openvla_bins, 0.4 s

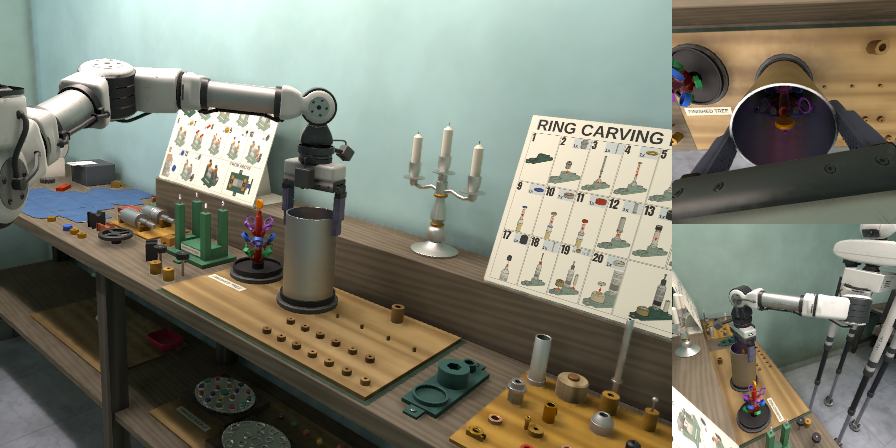R -47 0 1076, -6 96 27, 86 19 -47, 100. Camera 461, 7 -96 -27

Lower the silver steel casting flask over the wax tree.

128 133 129 128 128 128 209
